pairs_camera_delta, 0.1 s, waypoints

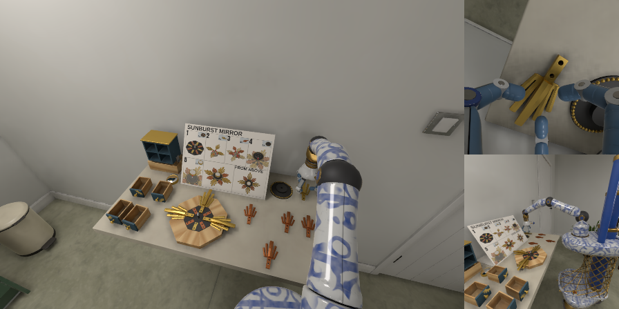R 342 161 911, -1 79 61, -96 -19 23, 46, tips 0 -31 133, 27 15 132, -27 15 133. Base. Camera 717, 0 -78 -63

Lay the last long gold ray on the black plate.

position x=-1 y=+1 z=+4 rotation rx=+0.5 ry=+0.1 rz=-0.3 grip=-1 thumb thumb_x=+0 thumb_y=+0 thumb_z=+0 index index_x=+0 index_y=+0 index_z=+0 middle middle_x=+0 middle_y=+0 middle_z=+0 | base forward=+0 left=+0 turn_left=+0.0
